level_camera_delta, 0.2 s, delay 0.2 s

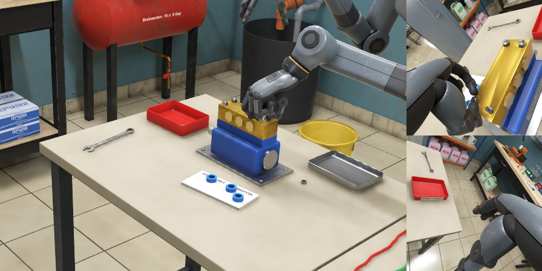R 207 525 1915, 0 100 0, -100 0 3, 96, tips 17 -13 122, 29 106 123, 6 107 125, -18 107 121. L 175 644 1461, 0 100 0, 98 -1 18, 3, tips 16 -32 107, 25 -59 109, 6 -44 70, -13 -41 62. Base. Camera 787, 2 43 90, 100 -5 0

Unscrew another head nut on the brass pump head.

R500500499 L498501500501586499506t501503501i501495500m500500504r500500504 B500500500
